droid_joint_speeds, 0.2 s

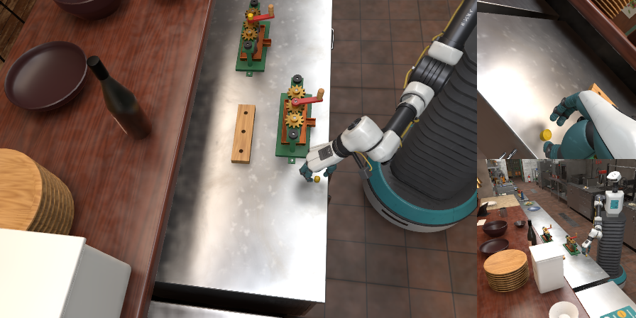R joints 39 0 61 -26 -73 47, 628 -304 42, 0 0 -100, 71 -70 0, 33, tips 15 23 124, 24 71 125, 7 71 125, -10 40 66, -21 39 60. Torso joints 410. Base. Camera 1064 -138 1078, -29 -35 -89, -61 79 -11

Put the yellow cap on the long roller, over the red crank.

[-0.02, 0.01, 0.03, 0.01, -0.01, -0.01, 0.66, 0.000, 0.000, 0.000, 0.000, 0.000, 0.000, 0.000, 0.000, 0.000, 0.000, 0.000, 0.000, 0.000, 0.000, 0.000, 0.000, 0.000, 0.000, 0.00]
